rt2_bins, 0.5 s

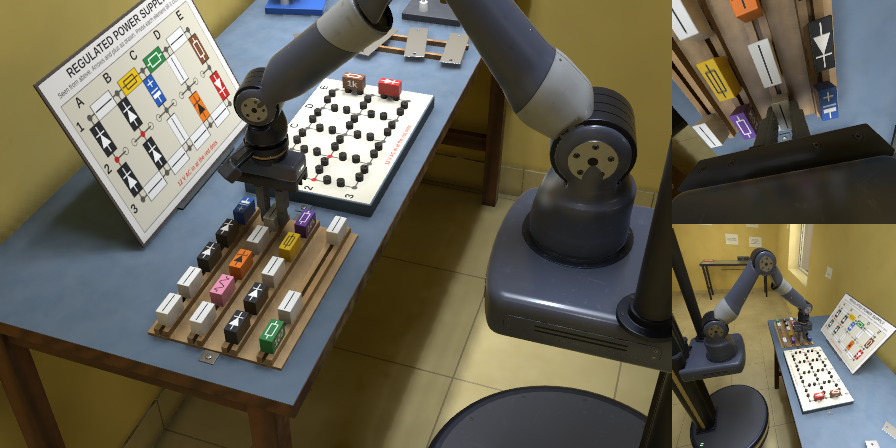R 535 66 18, 0 -1 -100, 100 -2 0, 19. Base. Camera 6 1090 909, 30 -72 -62, -94 -35 -4

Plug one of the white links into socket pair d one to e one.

0 128 125 164 128 128 128 233 128 128 128
